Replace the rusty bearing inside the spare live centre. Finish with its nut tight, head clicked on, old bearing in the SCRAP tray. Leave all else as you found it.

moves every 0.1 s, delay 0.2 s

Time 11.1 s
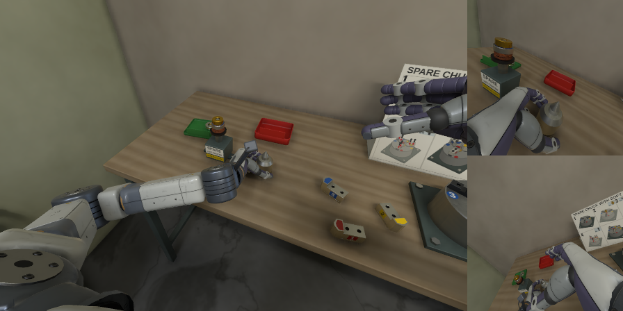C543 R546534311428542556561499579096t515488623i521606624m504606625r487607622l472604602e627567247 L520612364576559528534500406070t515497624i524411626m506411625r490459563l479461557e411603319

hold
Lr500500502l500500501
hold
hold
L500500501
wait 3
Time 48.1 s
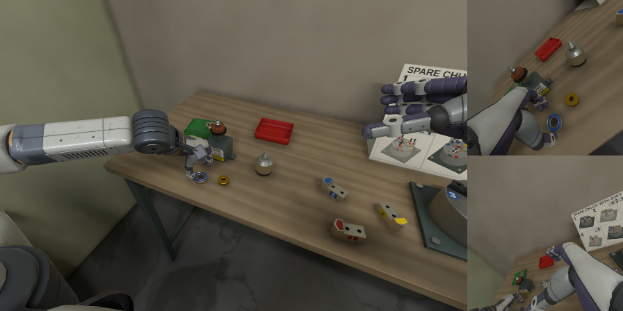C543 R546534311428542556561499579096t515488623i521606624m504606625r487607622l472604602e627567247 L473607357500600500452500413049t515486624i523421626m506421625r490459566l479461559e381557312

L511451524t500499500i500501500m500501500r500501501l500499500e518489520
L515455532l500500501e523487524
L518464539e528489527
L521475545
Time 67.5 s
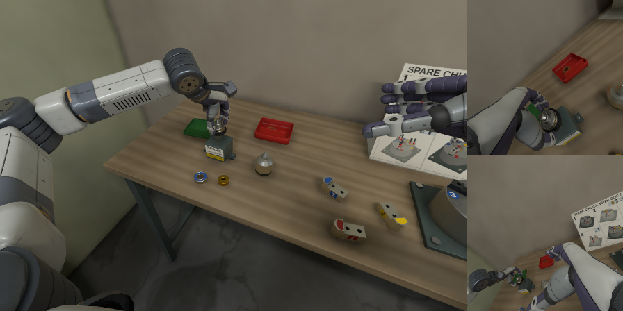C543 R546533311428542556561499579096t515488623i521606624m504606625r487607622l472604602e627567247 L486590385500600500457500410049t515486624i524422626m506421625r490459562l478460556e400555330

hold
Lr500501501l501500501
L500495500r500501501
L499485500
L500477500500501500500l500501501
L500472499500502500500
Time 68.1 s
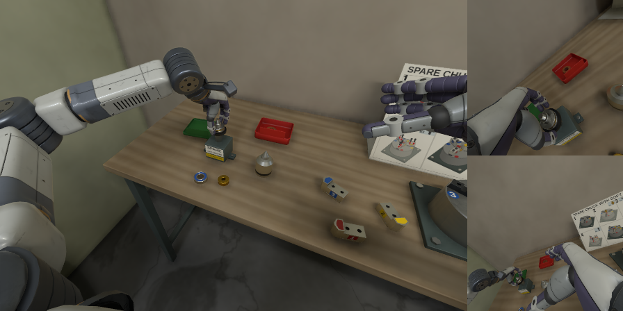C543 R546534311428542556561499579096t515488623i521606624m504606625r487607622l472604602e627567247 L486589385500600500457500410047t515484624i524422626m506422625r490460565l479460559e400555330

L495474490500506500500t500501500i500499500m500499500
L488479474500513500500
L482493461500518500500
L479509455500520500500e465501469
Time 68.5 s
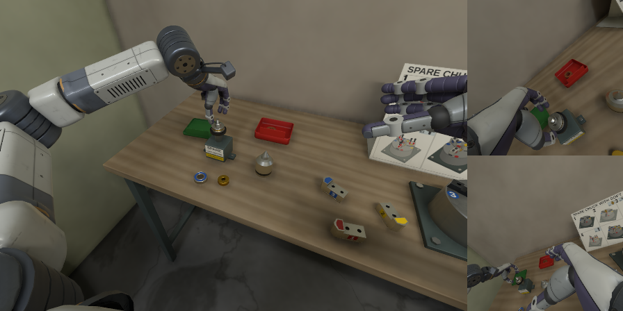C543 R546534311428542556561499579096t515488623i521606624m504606625r487607622l472604602e626567247 L485579383500600500453500412047t515484624i524422626m506422625r490460566l479461560e399552330

L480527457499521500500
L483540463499522500500
L487549471499522500500
L491552480499522500500
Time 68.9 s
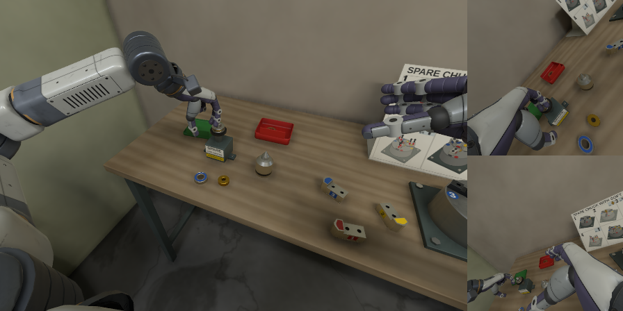C543 R546534311428542556561499579096t515488623i521606624m504606625r487607622l472604602e627567247 L477581367500600501431500428049t515485624i524421626m506421625r490460566l479461560e386553318

L495548488499519500500
L498536495500513500500
L499523499500508500500
L499512500500505500500
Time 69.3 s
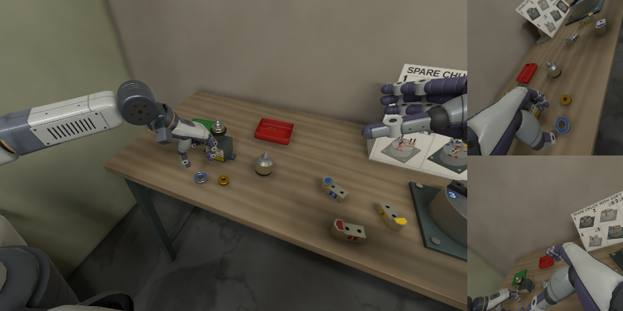C543 R546534311428542556561499579096t515488623i521606624m504606625r487607622l472604602e627567247 L473602357500600500412500452049t515485624i524421626m506421625r490460566l479461560e379556309

L500505499
hold
L500500500
hold
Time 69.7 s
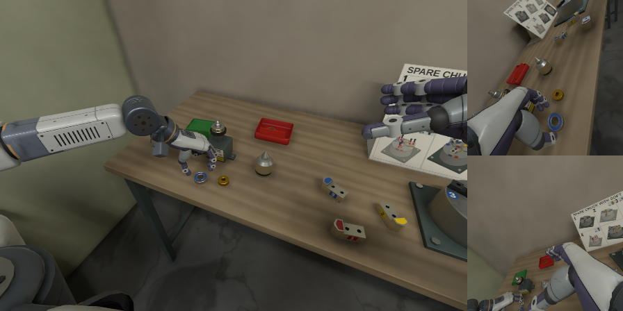C543 R546534311428542556561499579096t515488623i521606624m504606625r487607622l472604602e627567247 L473608357500600500408500460049t515485624i524421626m506421625r490460566l479461560e379557309

hold
L500500500
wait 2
L500508500
L500516499
L500519499
L500516499
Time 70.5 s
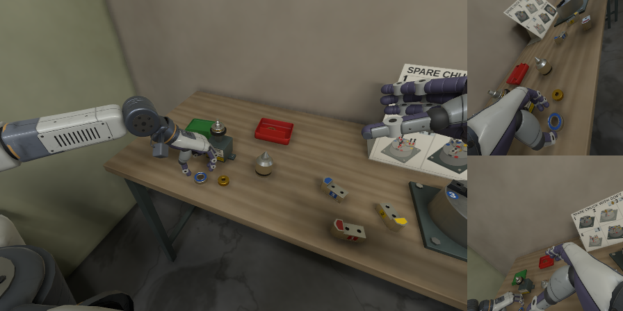C543 R546534311428542556561499579096t515488623i521606624m504606625r487607622l472604602e627567247 L473609357500600500408500460049t515485624i524421626m506421625r490460566l479461560e379558309

L499510500
hold
hold
Lt500495500i500505500m500505500
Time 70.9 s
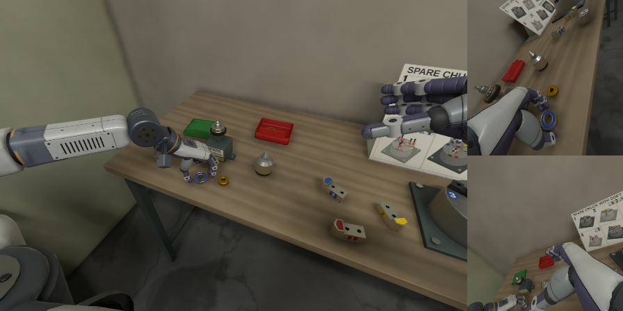C543 R546534311428542556561499579096t515488623i521606624m504606625r487607622l472604602e627567247 L473616356500600500408500460049t515485624i524421626m506421625r490460566l479461560e379559309

hold
Lt500495500i500506500m500505500
Lt500496500i500506500m500505500
Lt500496500i500506500m500505500
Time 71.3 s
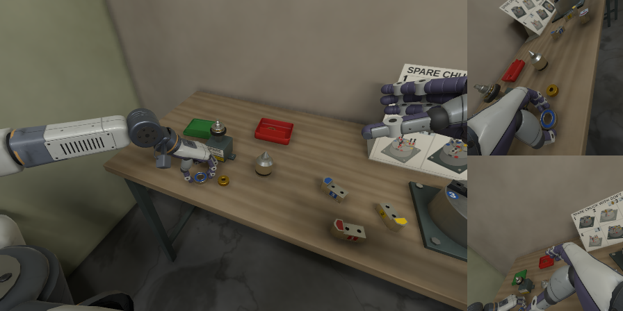C543 R546534311428542556561499579096t515488623i521606624m504606625r487607622l472604602e627567247 L473616356500600500408500460041t515481624i524425626m506425625r490460566l479461560e379559309

Lt500501500i500501500m500505500
Lt501492499i499506499m500503499l500500499
Lt502474493i498514496m500510496r500500498l501500498
Lt504458484i497521493m499517492r500500497l501500497
Lt505455480i497524492m499520491r500500497
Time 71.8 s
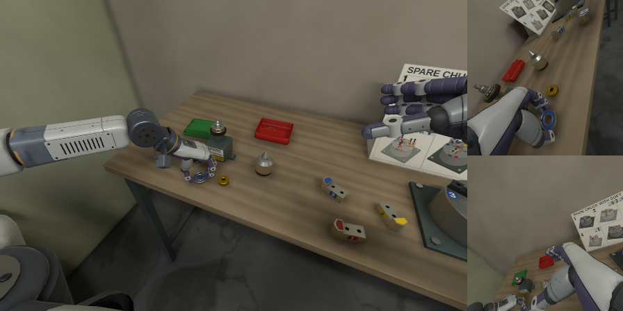C543 R546534311428542556561499579096t515488623i521606624m504606625r487607622l472604602e627567247 L473616356500600500408500460036t515481625i524429626m506430626r490460566l478461560e379559309

Lt505455480i497525491m499521491r500500497l501500497
Lr500500497
Lr500500497l501500498
Lr500500497l500500498
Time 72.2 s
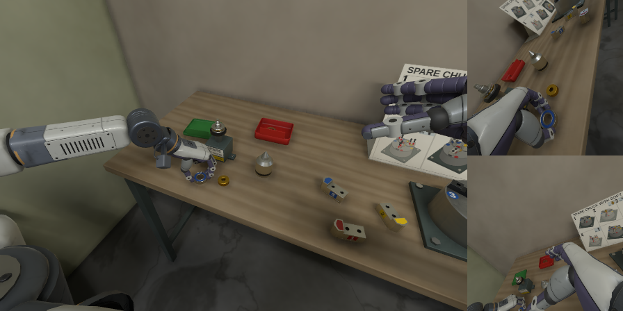C543 R546534311428542556561499579096t515488623i521606624m504606625r487607622l472604602e627567247 L473616356500600500408500460032t515477624i524430626m505430625r490460562l479461557e379559309

hold
Lr500499498l500499498
L501494500
L501484500
L501471502500498500500r499499499l500499499
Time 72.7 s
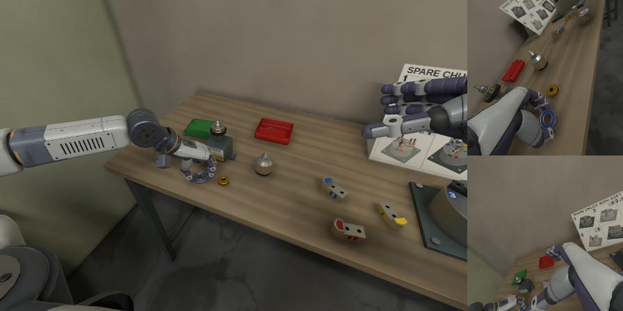C543 R546534311428542556561499579096t515488623i521606624m504606625r487607622l472604602e627567247 L473616356500600500408500460032t515477624i524430625m504431625r491460558l479460553e379559309

L502458504500496500500
L504450509500494500500
L507448516500493500500r500499499l500499499e510493515
L511451525500493500500e517493523
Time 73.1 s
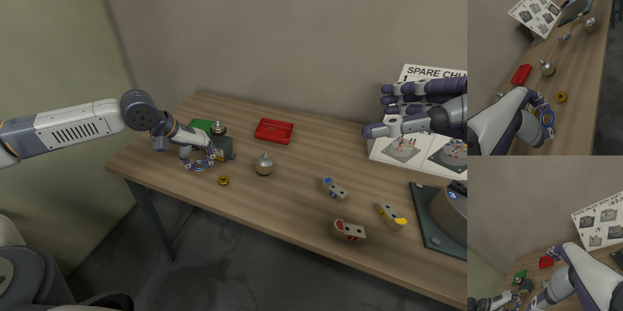C543 R546534311428542556561499579096t515488623i521606624m504606625r487607622l472604602e627567247 L473602358500600500410500456032t515477624i524430625m504431625r490459557l479459552e379557309

L515456532500494500500e524493529
Re500499500 L518465538500494500500r500499499e529493531
L521474544500493500500e534492532
L519485541500494500500
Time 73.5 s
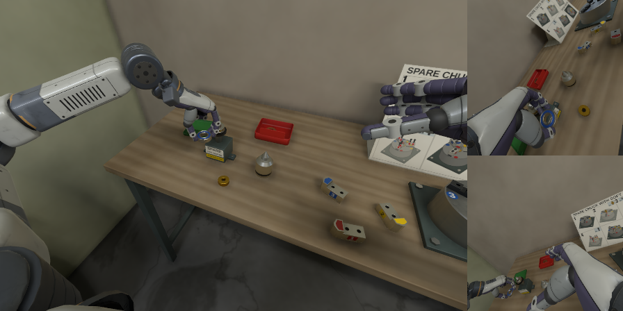C543 R546534311429542556561499579096t515488623i521606624m504606625r487607622l472604602e627568247 L478583369500600500415500448032t515477624i524430625m504431625r490458556l478458551e386555318

L514497530500496500500
L508504518501497500500
L503504509
L501501504
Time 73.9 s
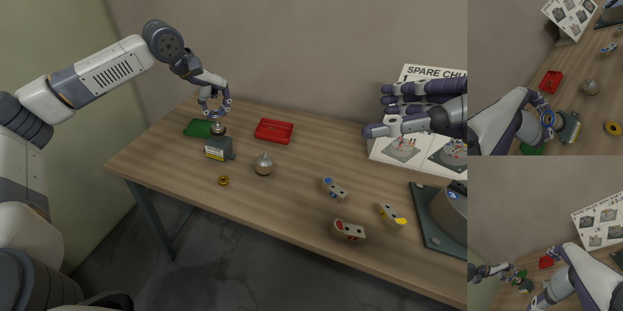C543 R546534311428542556561499579096t515488623i521606624m504606625r487607622l472604602e627567246 L485578383500600499419499442032t515477624i524430625m504431625r490457556l478458551e398552328

hold
hold
hold
hold
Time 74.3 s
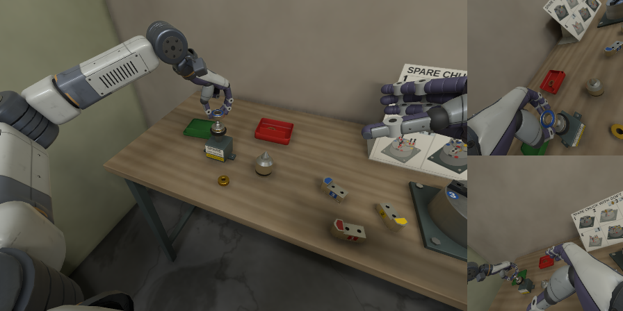C543 R546534311428542556561499579096t515488623i521606624m504606625r487607622l472604602e627567247 L486578385500600500419500441032t515477624i524430625m504431625r490457556l478458551e399553329

hold
L500505499
L500510499
L499513500
L499513500
L500511500
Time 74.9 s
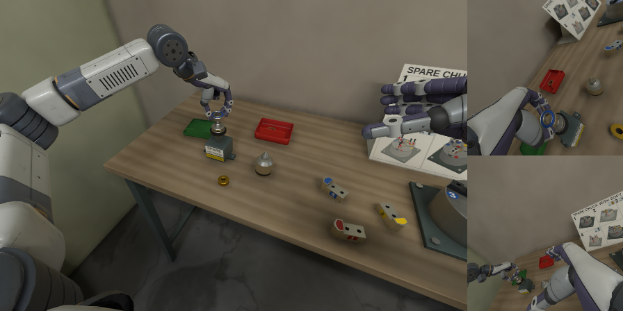C543 R546534311428542556561499579096t515488623i521606624m504606625r487607622l472604602e627567247 L486580385500600500419500441032t515477624i524430625m504431625r490457556l478458551e399553329

L500508500
hold
L500502500
hold
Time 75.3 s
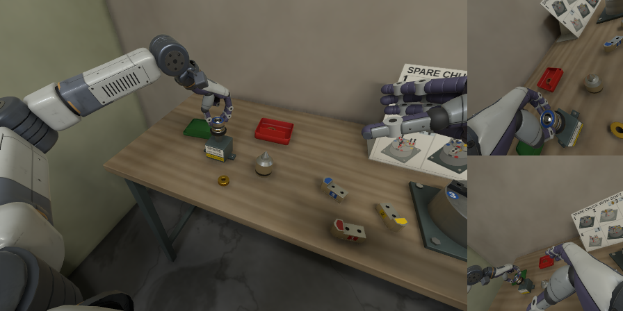C543 R546534311428542556561499579096t515488623i521606624m504606625r487607622l472604602e627567247 L486585385500600500419500441032t515477624i524430625m504431625r490457556l478458551e398555329

L500501500t504456480i497526491m501521492
hold
Lt502476493i498513496m501511496
Lt502500500i499500500m499501499
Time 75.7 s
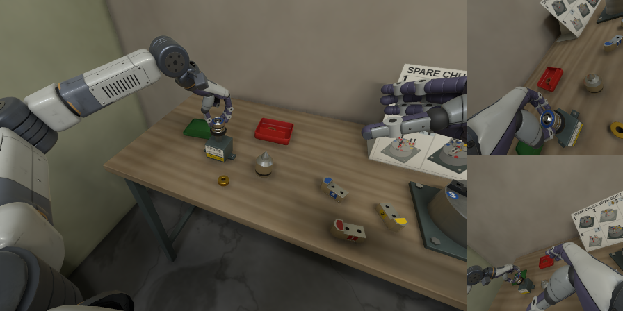C543 R546534311428542556561499579096t515488623i521606624m504606625r487607622l472604602e627567247 L486585385500600500419500441032t513477624i525430625m505430625r490457556l478458551e398555329

Lt502502500i499497500m499499499
Lt502504500i499496500m499497500
Lt501510500i499490500m499490500r500501502l500501501
Lt501509500m500489501r500503503l501503503
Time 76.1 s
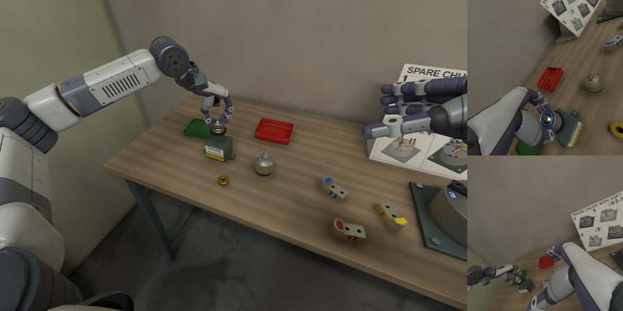C543 R546534311428542556561499579096t515488623i521606624m504606625r487607622l472604602e627567247 L486585385500600500419500441037t514480624i525427626m505428625r490457556l478458551e398555329

Lt500504500i500497500m501495500r500502506l500502505
Lt500499500m502501500r500501504l500501503
Lt500497500r500500503l500500502
Lr500500502l501500502
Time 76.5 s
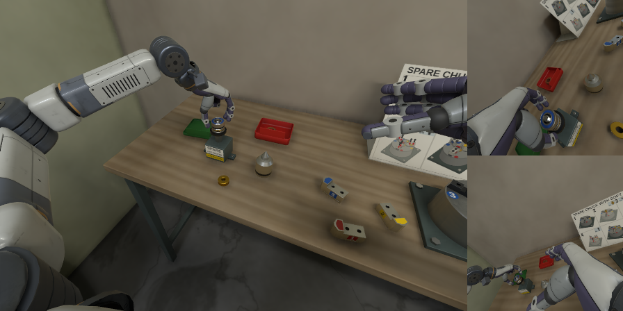C543 R546534311428542556561499579096t515488623i521606624m504606625r487607622l472604602e627567247 L486585385500600500419500441053t515488624i524420626m505419625r490460560l478461555e398555329

L500498500r500500502
L500494500r500500502
L500491500r500500502l500500502
L500490500r500500502
